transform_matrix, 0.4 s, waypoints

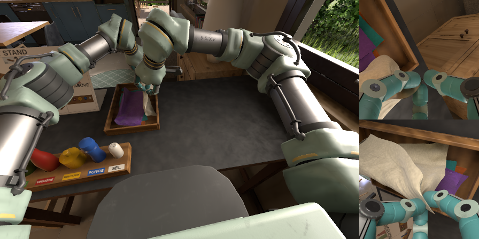R 548 36 179, 43 28 -86, -84 48 -26, 0, tips 0 -1 139, 10 8 148, -7 6 147. L 764 59 155, 56 -13 -81, 83 8 56, 5, tips 0 15 147, 8 -3 146, -8 -3 146. Base. Head -10 48. Camera 105 -14 477, 65 -12 -75, -17 -98 0
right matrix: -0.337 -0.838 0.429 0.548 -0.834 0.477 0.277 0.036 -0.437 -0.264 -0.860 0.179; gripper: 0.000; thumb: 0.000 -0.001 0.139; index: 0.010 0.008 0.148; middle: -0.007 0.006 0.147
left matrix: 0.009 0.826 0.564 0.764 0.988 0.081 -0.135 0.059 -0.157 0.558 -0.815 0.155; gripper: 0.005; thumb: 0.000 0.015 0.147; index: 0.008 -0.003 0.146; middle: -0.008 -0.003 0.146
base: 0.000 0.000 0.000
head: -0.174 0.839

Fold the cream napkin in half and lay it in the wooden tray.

right matrix: -0.317 -0.852 0.417 0.543 -0.829 0.462 0.314 0.036 -0.460 -0.246 -0.853 0.201; thumb: 0.000 0.005 0.135; index: 0.003 0.002 0.144; middle: -0.003 0.002 0.144
left matrix: 0.008 0.831 0.556 0.760 0.988 0.080 -0.133 0.055 -0.155 0.550 -0.821 0.159; gripper: 0.000; thumb: 0.000 0.014 0.147; index: 0.003 -0.003 0.144; middle: -0.005 -0.003 0.145
head: -0.176 0.839
